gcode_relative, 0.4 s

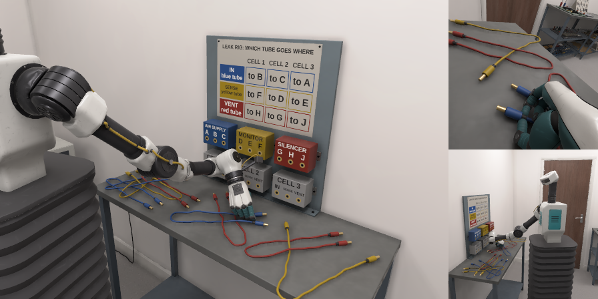R 439 -515 -5, 14 -33 -93, -92 -39 0, 0, tips 18 36 106, 20 55 107, 7 44 66, -10 40 59, -21 40 54. Base. Camera -532 -795 636, 87 35 -36, 38 -93 1

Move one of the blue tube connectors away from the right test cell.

G91 G1 X-32.0 Y-32.7 Z43.7 A0.7 B1.1 C1.5 S0.0
M100 (thumb) 0.4 -0.5 0.0
M100 (index) 0.1 -0.1 0.1
M100 (middle) 0.0 1.0 -1.5
M100 (ring) -0.9 0.7 -1.3
M100 (little) -0.1 0.3 -1.0
